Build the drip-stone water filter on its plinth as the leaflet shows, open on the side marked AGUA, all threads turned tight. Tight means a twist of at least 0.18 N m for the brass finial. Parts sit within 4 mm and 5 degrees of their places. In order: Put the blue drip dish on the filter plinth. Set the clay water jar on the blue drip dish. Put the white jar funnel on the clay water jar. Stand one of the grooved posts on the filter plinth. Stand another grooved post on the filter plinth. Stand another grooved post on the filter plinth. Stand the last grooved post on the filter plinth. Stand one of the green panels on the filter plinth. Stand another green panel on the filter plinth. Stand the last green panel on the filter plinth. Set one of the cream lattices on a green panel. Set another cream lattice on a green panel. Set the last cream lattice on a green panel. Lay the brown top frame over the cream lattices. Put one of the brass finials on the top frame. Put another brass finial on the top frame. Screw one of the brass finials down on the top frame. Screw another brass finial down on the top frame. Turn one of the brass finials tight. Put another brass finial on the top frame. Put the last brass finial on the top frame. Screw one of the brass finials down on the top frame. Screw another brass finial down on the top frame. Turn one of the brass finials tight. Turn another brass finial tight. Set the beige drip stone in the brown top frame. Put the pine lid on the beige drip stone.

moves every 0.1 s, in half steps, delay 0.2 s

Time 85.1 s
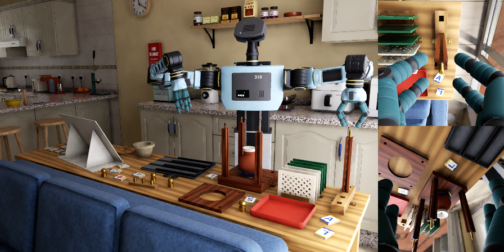C512 R493556613521598498510500600112t519434631i519566631m481566631r481434631e456523683 L653567554500600500581500442031t518524631i519477631m481476631r481524631e691522620

L501576504i500510501m500511500r500489500e502514499
L501564504t500494500i500507500m500506500r500494500e502514499
L501540504t500494500i500506500m500506500r500494500e501506502
Lt500498499i500503498m500505498r500495498e500500500
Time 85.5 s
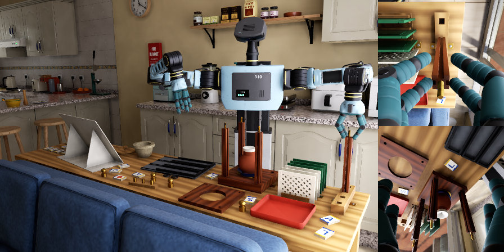C512 R493556613521598498510500600112t519434631i519566631m481566631r481434631e456523683 L653579554500600501581500441020t518518631i519482632m481482632r481518632e691524620

Lt500496498i500507497m500510496r500490496
Lt500494497i500511495m500515494r500486494
Lr500486494
Lr500486495
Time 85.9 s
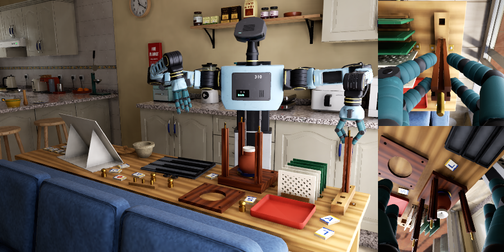C512 R493556613521598498510500600112t519434631i519566631m481566631r481434631e456523683 L653582555500600500581500441011t518514630i519487630m481483632r481518631e692525621

hold
hold
L501476502i500501500
L500452500500502500500
L498422501500512500500
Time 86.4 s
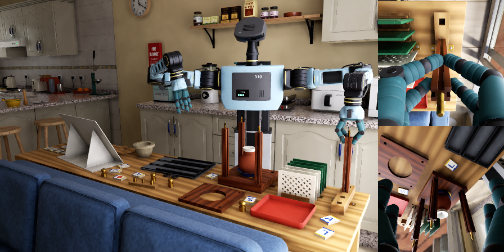C512 R493556613521598498510500600112t519434631i519566631m481566631r481434631e456523683 L653582555500600500581500441000t518510628i519495627m481483631r481517631e692525621

L497406503500522500500
L494396508500534500500
L489394512500540500500
L477398525500544500500
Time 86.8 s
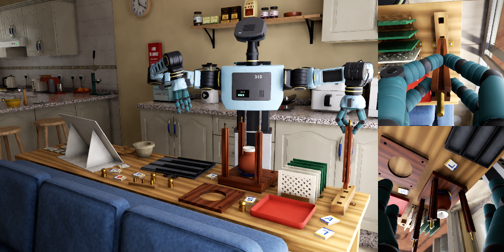C512 R493556613521598498510500600112t519434631i519566631m481566631r481434631e456523683 L653572554500600500578500437000t518510628i519495627m481483631r481517631e691523620

L463406537500546500500
L448424553500548500500
L436444563500548500500
L428464573502548499500e494482500
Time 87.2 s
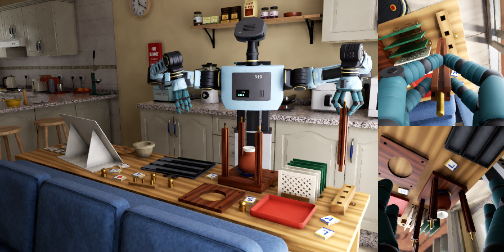C512 R493556613521598498510500600112t519434631i519566631m481566631r481434631e456523683 L650555557500600500560500420000t518510628i519495627m481483631r481517631e690519620

L424480577502546499500e493484498
L420492579502546499500e490484495
L420498579501546502500
L420502579501548502500
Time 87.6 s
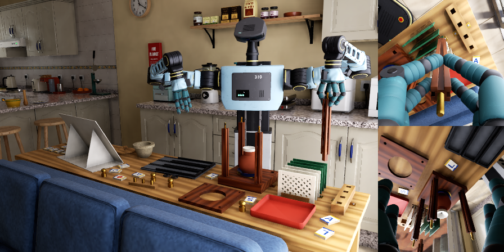C512 R493556613521598498510500600112t519434631i519566631m481566631r481434631e456523683 L637548570501600499533499406000t518510628i519495627m481483631r481517631e690516620

L420502579501548502500
L420504579501548502500
L419504581503546503500
L419506581504546502500e465476475
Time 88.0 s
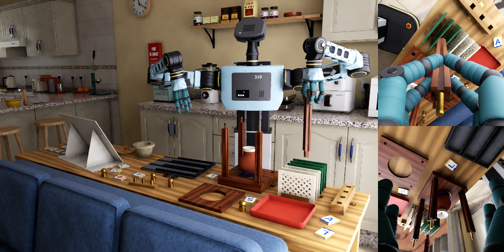C512 R493556613521598498510500600112t519434631i519566631m481566631r481434631e456523683 L623548582501600499506499400000t518510628i519495627m481483631r481517631e688514619

L420510579503546500500
L422520578501548502500
L427534574501548502500
L436556566503548503500
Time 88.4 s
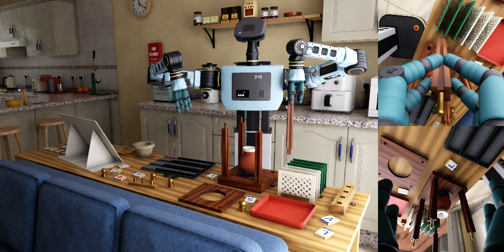C512 R493556613521598498510500600112t519434631i519566631m481566631r481434631e456523683 L610549595501600499480500402000t518510628i519495627m481483631r481517631e682511614

L449572554503546503500e462508472
L466586540503544503500
L480590525501538502500
L492582515501526502500
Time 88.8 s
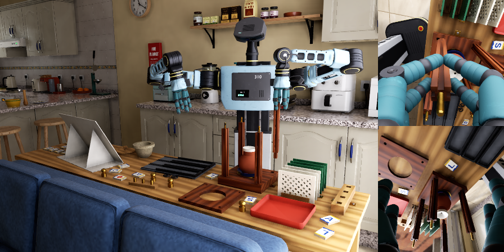C512 R493556613521598498510500600112t519434631i519566631m481566631r481434631e456523683 L599558605501600500454500411000t518510628i519495627m481483631r481517631e675510609

L498568507
L501542504
hold
hold
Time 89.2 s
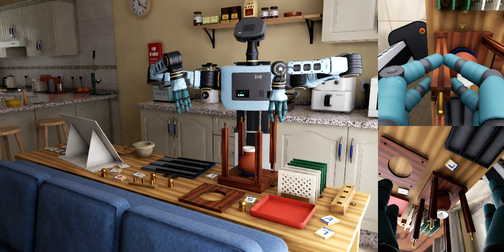C512 R493556613521598498510500600112t519434631i519566631m481566631r481434631e456523683 L597571607501600500442501419000t518510628i519495627m481483631r481517631e673514606

hold
L501500502
hold
hold
